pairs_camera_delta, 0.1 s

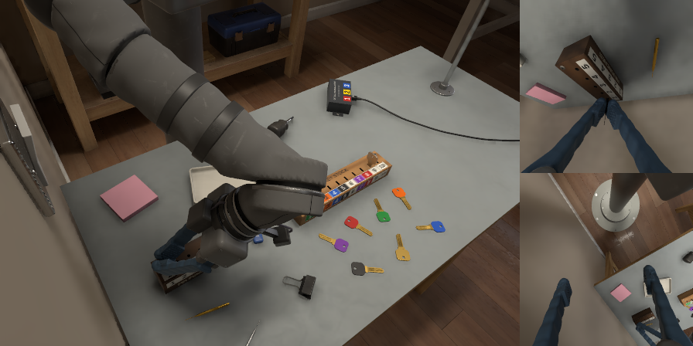R -310 -315 620, -6 67 74, 98 -12 19, 124. L -142 133 554, -70 47 54, -1 75 -67, 2. Camera 1417, 6 -66 -74

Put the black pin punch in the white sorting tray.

L: position x=+0 y=-3 z=-4 rotation rx=-0.1 ry=+0.0 rz=+0.0 grip=-2
